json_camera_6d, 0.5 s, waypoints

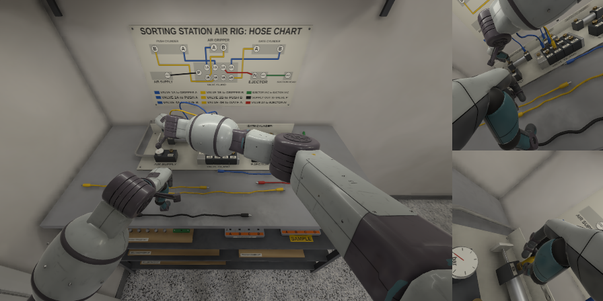R -288 -100 924, 1 27 96, -68 -71 21, 9, tips 20 50 150, 34 77 153, 9 83 154. L -209 161 653, 0 67 74, 10 74 -66, 35, tips 23 -20 140, 23 -96 142, 9 -54 93. Base. Head 0 45. Camera 665, 0 -71 -71
{"right": {"position": [-0.288, -0.100, 0.924], "rotation": [-0.737, 0.652, -0.177, -0.676, -0.708, 0.205], "gripper": 0.009, "thumb": [0.020, 0.050, 0.150], "index": [0.034, 0.077, 0.153], "middle": [0.009, 0.083, 0.154]}, "left": {"position": [-0.209, 0.161, 0.653], "rotation": [0.995, -0.071, 0.063, 0.095, 0.741, -0.664], "gripper": 0.035, "thumb": [0.023, -0.020, 0.140], "index": [0.023, -0.096, 0.142], "middle": [0.009, -0.054, 0.093]}, "base": [0.000, 0.000, 0.000], "head": [-0.001, 0.785]}

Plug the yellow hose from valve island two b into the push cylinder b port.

{"right": {"position": [-0.290, -0.115, 0.925], "rotation": [-0.698, 0.693, -0.177, -0.708, -0.632, 0.315], "gripper": 0.000, "thumb": [0.021, 0.050, 0.150], "index": [0.033, 0.075, 0.153], "middle": [0.009, 0.080, 0.154]}, "left": {"position": [-0.209, 0.162, 0.654], "rotation": [0.995, -0.071, 0.063, 0.095, 0.739, -0.666], "gripper": 0.035, "thumb": [0.022, -0.020, 0.140], "index": [0.023, -0.097, 0.141], "middle": [0.009, -0.054, 0.093]}, "base": [0.000, 0.000, 0.000], "head": [0.000, 0.785]}
